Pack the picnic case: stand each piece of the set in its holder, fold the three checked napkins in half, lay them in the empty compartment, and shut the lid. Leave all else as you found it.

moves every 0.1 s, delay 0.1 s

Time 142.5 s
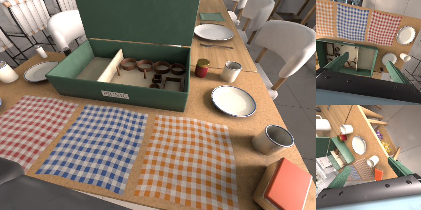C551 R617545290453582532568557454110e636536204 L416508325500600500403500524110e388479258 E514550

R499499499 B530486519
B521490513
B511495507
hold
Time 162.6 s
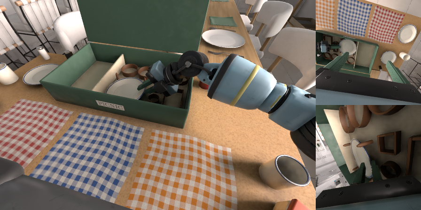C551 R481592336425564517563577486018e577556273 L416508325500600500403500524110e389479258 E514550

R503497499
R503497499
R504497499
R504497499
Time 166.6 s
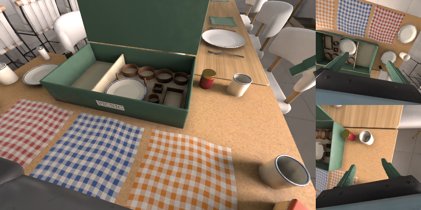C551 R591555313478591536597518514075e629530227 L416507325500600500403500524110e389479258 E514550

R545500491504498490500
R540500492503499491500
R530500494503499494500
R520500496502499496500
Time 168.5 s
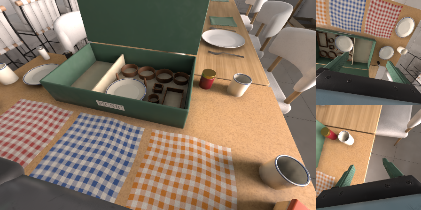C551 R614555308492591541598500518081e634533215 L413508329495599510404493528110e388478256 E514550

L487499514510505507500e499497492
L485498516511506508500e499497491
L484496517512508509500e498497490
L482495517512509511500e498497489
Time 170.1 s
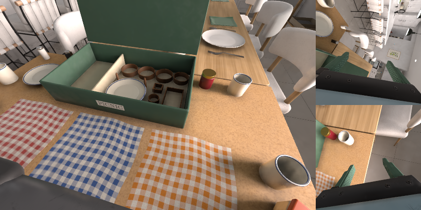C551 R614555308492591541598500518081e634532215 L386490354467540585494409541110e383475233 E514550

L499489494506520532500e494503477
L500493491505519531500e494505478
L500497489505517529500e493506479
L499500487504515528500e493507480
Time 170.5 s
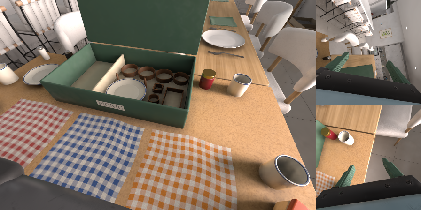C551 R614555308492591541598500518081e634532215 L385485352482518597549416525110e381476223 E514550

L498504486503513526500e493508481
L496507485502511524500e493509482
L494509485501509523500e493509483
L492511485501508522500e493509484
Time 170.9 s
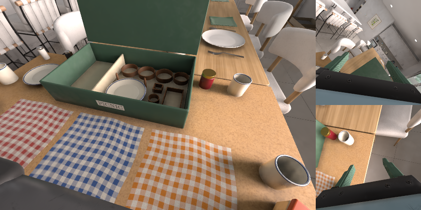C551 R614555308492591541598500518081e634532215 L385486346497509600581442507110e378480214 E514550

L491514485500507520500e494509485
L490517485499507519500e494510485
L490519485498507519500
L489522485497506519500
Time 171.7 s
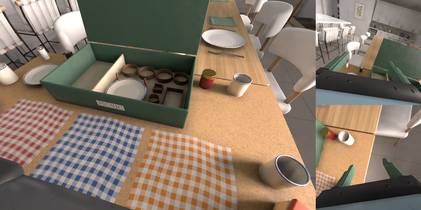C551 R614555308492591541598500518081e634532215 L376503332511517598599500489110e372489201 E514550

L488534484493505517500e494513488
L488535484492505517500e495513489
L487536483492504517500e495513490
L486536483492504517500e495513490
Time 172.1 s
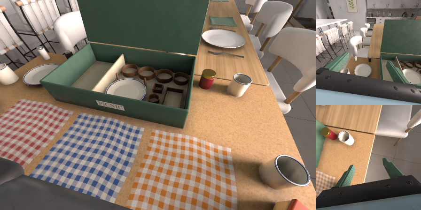C551 R614555308492591541598500518081e634532215 L371518325513529595594525479110e369496195 E514550

L486535483492504516500e496513491
L485536483491503516500e496513491
L485534484491503515500e496512492
L485533484491503515500e497512493
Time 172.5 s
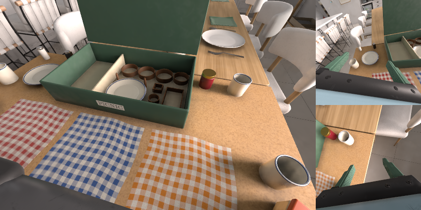C551 R614555308492591541598500518081e634532215 L365534317509543590584545470110e367502191 E514550

L485531484492502515500e497513493
L485530485492502514500e497513493
L486528486492502513500e497512495
L486527486493502513500e497511495
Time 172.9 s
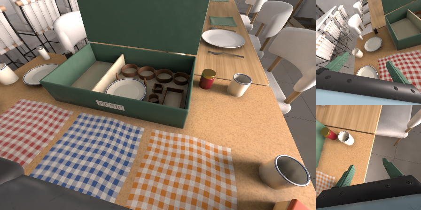C551 R614555308492591541598500518081e634532215 L358548310501555584571559460110e365508188 E514550

L486524487493501513500e497511495
L486523488493501512500e497512496
L487521489494501511500e498511496
L488519489495501511500e499509496
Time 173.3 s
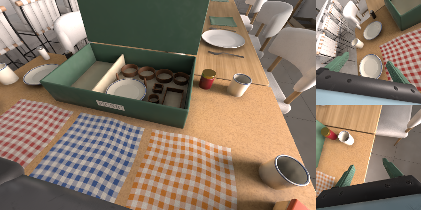C551 R614555308492591541598500518081e634532215 L352559305492563577557567452110e363514185 E514550

L489517490495501511500e498510498
L489515491495500510500e498510498
L489514492495500509500e498509498
L491512493496501508500e499507498
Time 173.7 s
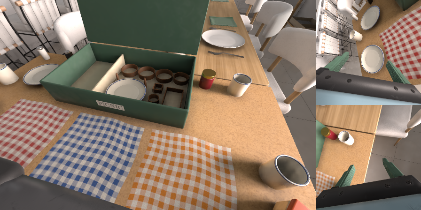C551 R614555308492591541598500518081e634532215 L346567300482566573545571446110e363519184 E514550

L492510494497501507500e499507498
L492509495497500507500e498508499
L493508496497500506500e498507499
L495507496498500505500e499506500
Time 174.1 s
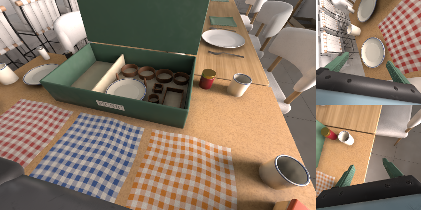C551 R614555308492591541598500518081e634532215 L343571298475567570536573442110e362522183 E514550

L495505496498500505500e500504499
L496503497499500504500e500503499
L497503498499500503500e500503499
L497503499499500502500
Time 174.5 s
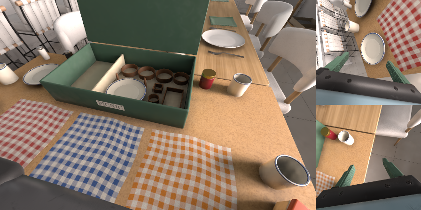C551 R614555308492591541598500518081e634532215 L340574296470567568530574440110e362524182 E514550

hold
L499501499500500501500
L500500499
hold
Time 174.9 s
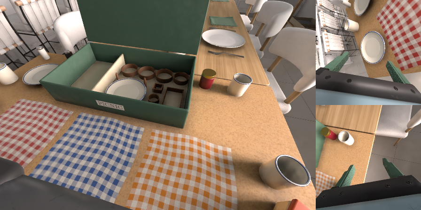C551 R614555308492591541598500518081e634532215 L340574296468567567528574440110e362524182 E514550

hold
hold
L500504500500500500488
L500508500500500500465
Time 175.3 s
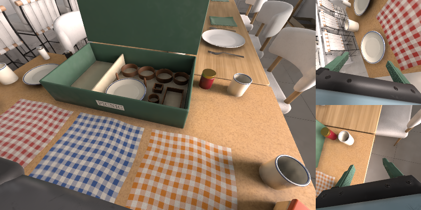C551 R614555308492591541598500518081e634532215 L340575296468567567528575440107e362525182 E514550

L500511500
L501513500500500499461
L501514500
L500514499500500500468
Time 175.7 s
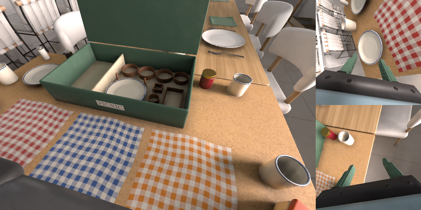C551 R614555308492591541598500518081e634532215 L340580296469567567529574440056e361526182 E514550

L500514499
L501514499499500500487
L501515500
L500515500
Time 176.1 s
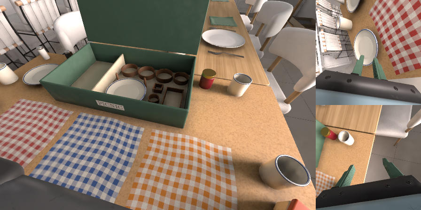C551 R614555308492591541598500518081e634532215 L340586295469567567529574439026e360529183 E514550

L500513500
L500511500
L500509500
L500506500
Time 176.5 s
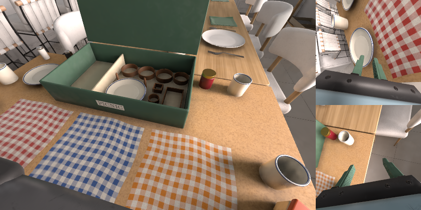C551 R614555308492591541598500518081e634532215 L340592295469567567529574439026e359533184 E514550

L500503500
hold
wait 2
L500502500
L500504500
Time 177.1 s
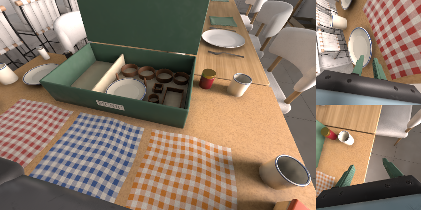C551 R614555308492591541598500518081e634532215 L340593295469567567529574439026e359534184 E514550

L500504500
L500503500
L500502500
L500502500
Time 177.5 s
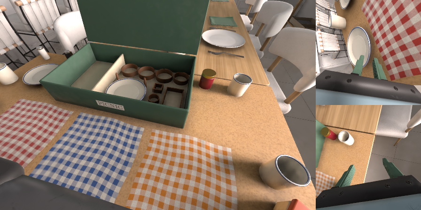C551 R614555308492591541598500518081e634532215 L340594295469567567529574439026e359535184 E514550

L500502500
L500502500
L500502500
hold
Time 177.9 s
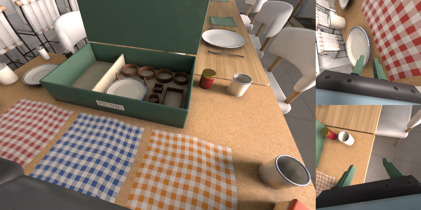C551 R614555308492591541598500518081e634532215 L340595295469567567529574439026e359535184 E514550

L500502500
hold
L500502500
hold
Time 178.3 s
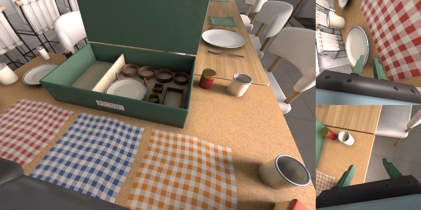C551 R614555308492591541598500518081e634532215 L340596295469567567529574439026e359536184 E514550

L500500500
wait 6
L499500502501499500500
L498499503
L497499505
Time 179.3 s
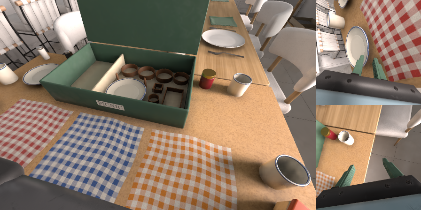C551 R614555308492591541598500518081e634532215 L340596296468567567529574440026e358537184 E514550

L497500506
L498500506
L498500505
L498500504
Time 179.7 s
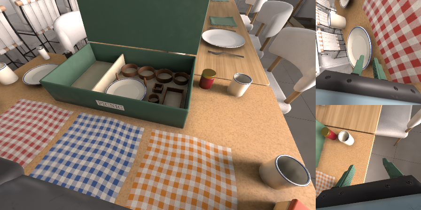C551 R614555308492591541598500518081e634532215 L339596298468567567529574440026e357537187 E514550

L498500504
L498500503
L499500502
hold
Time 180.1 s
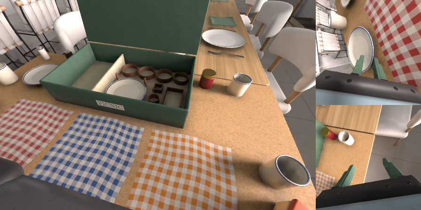C551 R614555308492591541598500518081e634532215 L338596300468567567529574440026e357537188 E514550

hold
hold
L499500502
L498500503
hold
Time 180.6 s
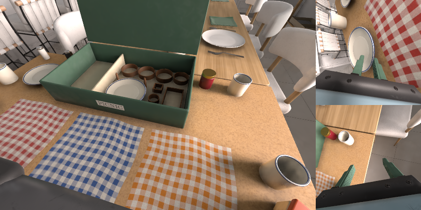C551 R614555308492591541598500518081e634532215 L338596300468567567529574440026e356537189 E514550

hold
L500500500500500500494
hold
hold
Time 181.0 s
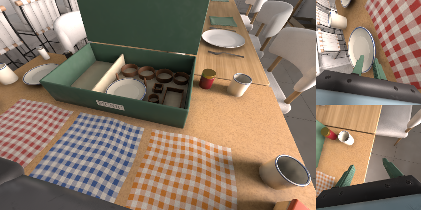C551 R614555308492591541598500518081e634532215 L337596301468567567529574440023e356537189 E514550

hold
L500500500500500500493
hold
L500500500500500500487
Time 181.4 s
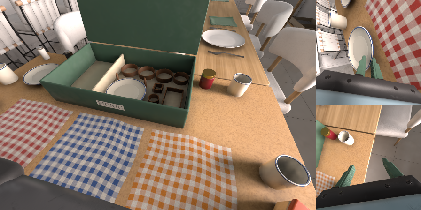C551 R614555308492591541598500518081e634532215 L337596301468567567529574440013e356537189 E514550

hold
hold
hold
hold
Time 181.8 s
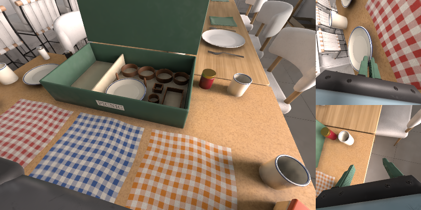C551 R614555308492591541598500518081e634532215 L337596301468566567529575440007e356537189 E514550

hold
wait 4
L500499500
L500497500
L501494500
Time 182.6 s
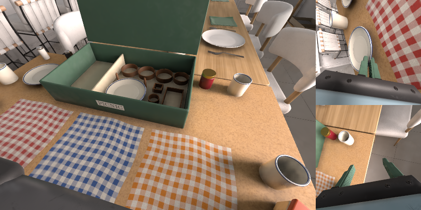C551 R614555308492591541598500518081e634532215 L337595301468566568529575440006e356537189 E514550

L501492500
L500489500
L500487500
L500484500
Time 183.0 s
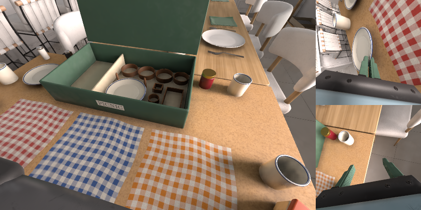C551 R614555308492591541598500518081e634532215 L337591301468567567529574440005e356535189 E514550

L500482500
L500483500
L500484500
L500487500e502498497
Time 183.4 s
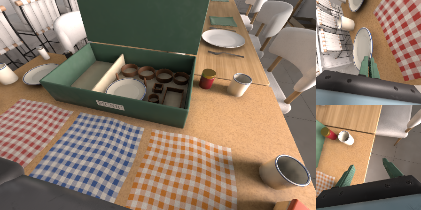C551 R614555308492591541598500518081e634532215 L338584301468567567530574439005e357530188 E514550

L500492500
L500496500501500501500
hold
hold
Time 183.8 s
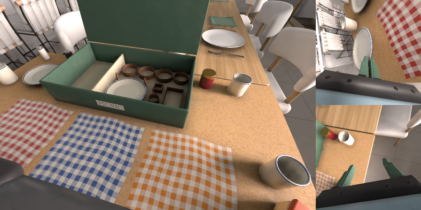C551 R614555308492591541598500518081e634532215 L338581301468567567529574440005e358529188 E514550

hold
L503493506500501500500
L507485513
L511478519500501500500
L513473522
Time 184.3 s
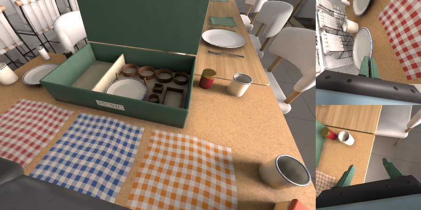C551 R614555308492591541598500518081e634532215 L339578303468567567529574439005e357528190 E514550

L514471524501501500500
L515473524501502500500e492500522
L517476523e492502524
L520478523e492502526
